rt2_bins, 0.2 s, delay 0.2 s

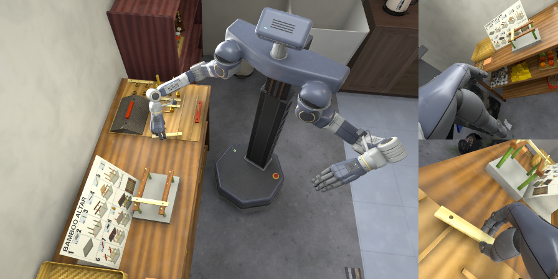R 383 -409 41, -3 4 -100, 75 66 0, 15, tips 15 32 124, 24 61 125, 6 62 125, -9 40 59, -21 40 53. L 313 408 395, 19 -15 -97, -77 60 -24, 96, tips 15 12 123, 21 -106 124, 4 -106 125, -13 -107 122, -28 -104 102. Base. Camera 923 311 1374, -42 -32 -85, -60 80 0

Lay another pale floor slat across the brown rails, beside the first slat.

0 153 144 152 128 126 124 255 128 128 128 128 128 128 128 128 128 127 129 127 128 129 127 128 128 128 128 128 128 0 128 128 128 128 128 128 128 128 128 128 128 128 128 128 128 128 128 128
